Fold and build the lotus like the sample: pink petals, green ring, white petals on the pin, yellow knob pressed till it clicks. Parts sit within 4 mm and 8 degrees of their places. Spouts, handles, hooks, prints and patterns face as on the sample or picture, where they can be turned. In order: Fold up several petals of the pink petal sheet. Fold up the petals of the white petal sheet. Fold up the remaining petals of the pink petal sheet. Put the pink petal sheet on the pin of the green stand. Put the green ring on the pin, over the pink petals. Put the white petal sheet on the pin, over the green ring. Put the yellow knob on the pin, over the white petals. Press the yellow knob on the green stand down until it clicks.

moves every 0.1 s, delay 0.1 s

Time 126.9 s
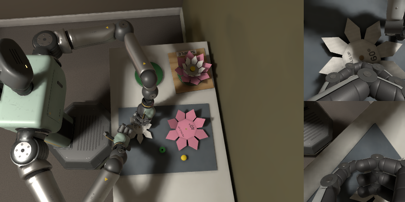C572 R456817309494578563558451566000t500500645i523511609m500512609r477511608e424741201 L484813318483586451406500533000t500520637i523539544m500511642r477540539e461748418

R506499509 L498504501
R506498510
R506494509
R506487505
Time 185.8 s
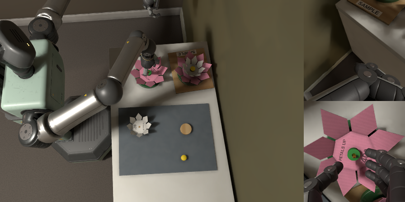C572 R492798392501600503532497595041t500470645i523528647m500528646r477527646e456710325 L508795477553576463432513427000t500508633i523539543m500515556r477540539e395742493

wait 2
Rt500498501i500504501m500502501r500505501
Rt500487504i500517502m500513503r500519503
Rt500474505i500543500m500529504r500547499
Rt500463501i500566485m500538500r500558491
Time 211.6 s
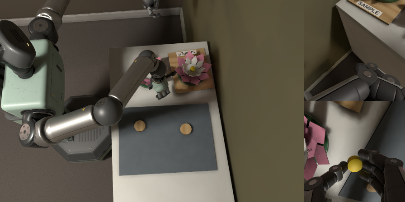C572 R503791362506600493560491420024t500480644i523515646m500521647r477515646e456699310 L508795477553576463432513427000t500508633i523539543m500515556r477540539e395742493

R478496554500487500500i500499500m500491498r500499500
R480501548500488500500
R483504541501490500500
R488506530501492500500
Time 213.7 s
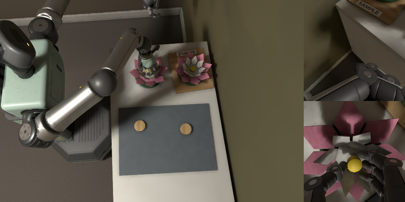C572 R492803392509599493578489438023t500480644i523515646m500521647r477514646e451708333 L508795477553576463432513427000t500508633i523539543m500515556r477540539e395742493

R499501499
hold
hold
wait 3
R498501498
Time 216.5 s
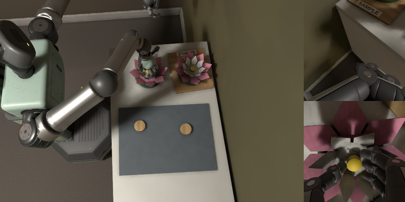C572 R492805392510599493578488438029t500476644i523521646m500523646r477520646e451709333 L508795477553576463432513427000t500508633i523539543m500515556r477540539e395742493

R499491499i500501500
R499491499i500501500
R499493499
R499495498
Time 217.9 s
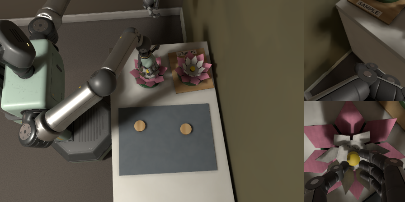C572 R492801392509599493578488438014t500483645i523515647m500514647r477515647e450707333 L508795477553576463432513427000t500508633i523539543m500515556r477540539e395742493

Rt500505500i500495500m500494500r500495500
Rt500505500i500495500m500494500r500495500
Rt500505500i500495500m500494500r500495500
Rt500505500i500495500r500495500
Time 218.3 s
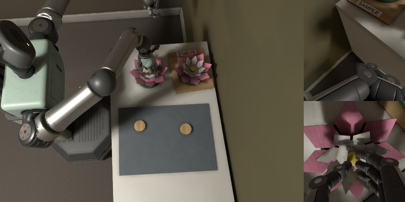C572 R492801392509599493578488438002t500488645i523510647m500508647r477509647e450707333 L508795477553576463432513427000t500508633i523539543m500515556r477540539e395742493

Rt500505500i500495500m500497499r500495500
Rt500504498i500498499m500496498r500498499
R499500499t500514493i500493497m500491496r500493497
R499501500t500509496i500496498m500494497r500496498
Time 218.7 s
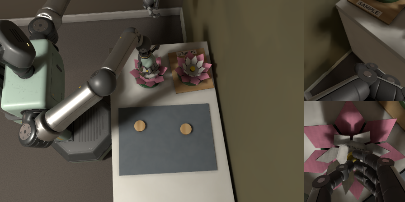C572 R492801392509599493578488438000t500492645i523504646m500506647r477504646e450707333 L508795477553576463432513427000t500508633i523539543m500515556r477540539e395742493

Rt500503499i500499500m500497499r500499500
Ri500502501
Rr500502501
hold
Rt500502499
R499502498
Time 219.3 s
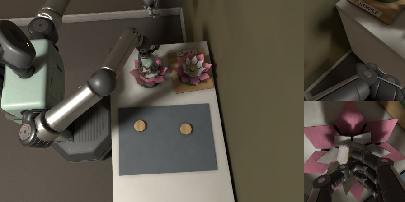C572 R492802393509599493578488438000t500493645i523504646m500507648r477503646e450707333 L508795477553576463432513427000t500508633i523539543m500515556r477540539e395742493

R499505498
R499506499
R500508499t500513494i500495498m500490496r500495498
R500509499t500523486i500489494m500484492r500489494
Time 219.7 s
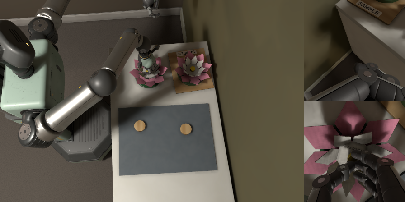C572 R492803393510599494578488438000t500493644i523503646m500507647r477503646e450708334 L507795477554576463432513427000t500508633i523539543m500515556r477540539e395742493

R500510499t500529481i500486492m500480490r500486492
R500511498i500489494r500489494
R500510498t500524484i500495498r500495498
Rm500479492
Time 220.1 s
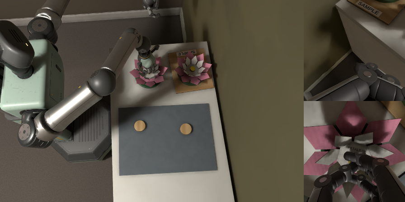C572 R491803393510599493578488438000t500498642i523490639m500508646r477490639e450708334 L507795477554576463432513427000t500508633i523539543m500515556r477540539e395742493

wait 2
R501498498t500517488i500505502m500483494r500505502
R501495498t500496499i500521506m500502500r500520506
R500494498t500472504i500542508m500520500r500541508
R497489497501500499500t500457504i500545506m500526500r500543506
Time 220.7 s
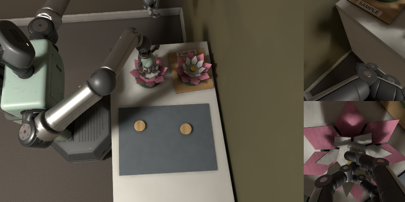C572 R492802393509599493578488438000t500495641i523507645m500513647r477506645e450707334 L508796477553576463432512427000t500508633i523539543m500515556r477540539e395742493

R494483496502500498500i500533502m500524500
R492478493503500496500i500518499m500518499r500519499
R489475489505500494500t500489500r500509499
R484475484506500493500i500503500
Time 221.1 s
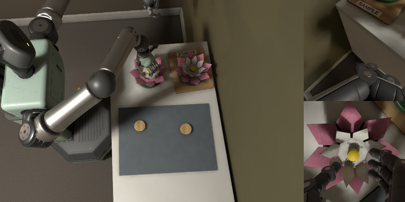C572 R489793390515599498577487438061t500459645i523539646m500538647r477538647e451699325 L508795477553576463432513427000t500508633i523539543m500515556r477540539e395742493

R478478479507500493500
R474482476508500492500
R471488475508500492500
R470492474507500493500
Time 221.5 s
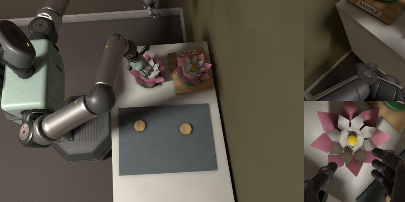C572 R481786383526596508576485436065t500458645i523541647m500540647r477540647e452691305 L508795477553576463432513427000t500508633i523539543m500515556r477540539e395742493

R474494477505500494500
R479496481504500495500
R485497487503500497500
R490498491
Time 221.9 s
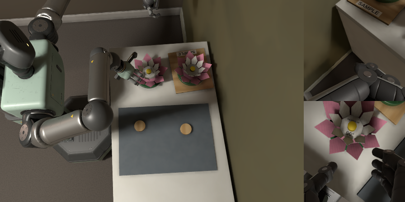C572 R470784373534593516574484435065t500458645i523541647m500541647r477540647e451688294 L508795477553576463432513427000t500508633i523539543m500515556r477540539e395742493

R495499495
R498500498500500500500
R499499499
hold
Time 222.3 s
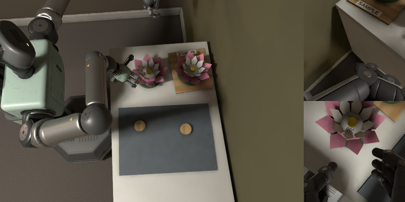C572 R469784372534593516574484435065t500458645i523541647m500541647r477540647e451688294 L508795477553576463432513427000t500508633i523539543m500515556r477540539e395742493

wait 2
Lt500498500i500482484m500490472r500475483
Lt500514509i500501512m500512493r500498508
Lt500542514i500498560m500519539r500502554
Lt500565508i500457599m500488587r500469597
Lt500560501i500393594m500428600r500407603
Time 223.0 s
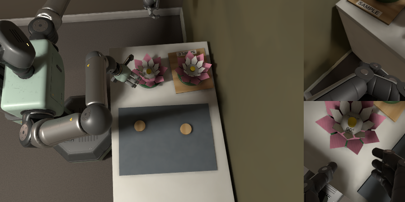C572 R469784372534593516574484435065t500458645i523541647m500541647r477540647e451688293 L508795477553576463432513427005t500540647i523544591m500517561r477546582e395742493

Lt500542495m500404585r500380565
Lt500520494m500397535
Lt500507497i500465496m500448493r500453496
Lt500500499i500480494m500483494r500481494
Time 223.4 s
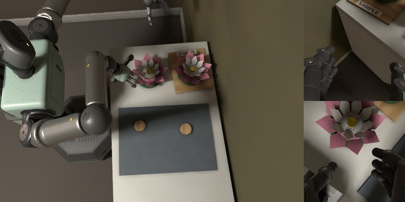C572 R469784372534593516574484435065t500458645i523541647m500541647r477540647e451688293 L508795477553576463432513427126t500581643i523439651m500428649r477433649e395742493

Lt500498501m500495498
Lt500497501i500491497m500498500
Lt500498501
Lm500501501
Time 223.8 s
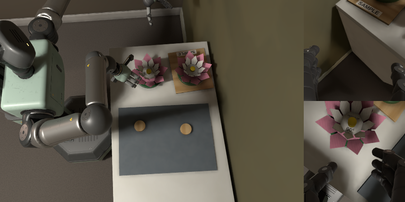C572 R469784372534593516574484435065t500458645i523541647m500541647r477540647e451688293 L508795477553576463432513427126t500578643i523427647m500423647r477427647e395742493

Lt500499501
Lm500502500
Lt500499501
Lm500501499
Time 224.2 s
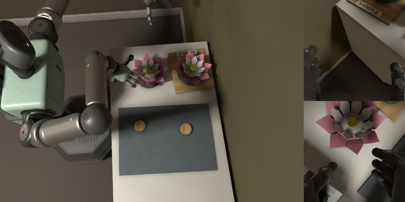C572 R469784372534593516574484435065t500458645i523541647m500541647r477540647e451688293 L508795477553576463432513427126t500577644i523426647m500426648r477426647e395742493

Lt500498501m500500499
hold
hold
hold
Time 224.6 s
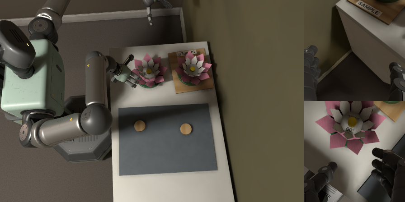C572 R469784372534593516574484435065t500458645i523541647m500541647r477540647e451688293 L508795477553576463432513427126t500576645i523426647m500426647r477426647e395742493

done
